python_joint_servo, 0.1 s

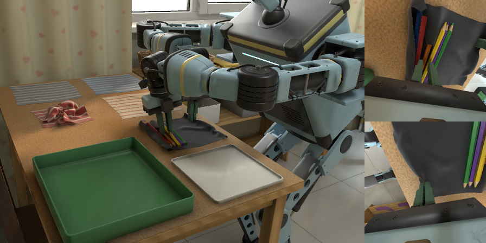R joints 124 36 -96 133 86 -85 9, 361 -111 17, 0 1 -100, 100 -2 0, 2. L joints 122 2 -89 75 96 -94 -21, 504 -44 31, -17 2 -99, -98 7 17, 14. Torso joints 280. Base. Camera 1028 847 506, -50 -77 -40, -85 53 5
right.servo_j([2.170, 0.623, -1.669, 2.325, 1.493, -1.486, 0.151])
right.gripper.move(0.002)
left.servo_j([2.130, 0.043, -1.559, 1.308, 1.675, -1.636, -0.369])
left.gripper.move(0.014)
torso.move(0.280)
base.move(0.000, 0.000, 0.000)

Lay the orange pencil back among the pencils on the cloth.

right.gripper.move(0.005)
left.servo_j([2.121, 0.002, -1.549, 1.240, 1.697, -1.657, -0.407])
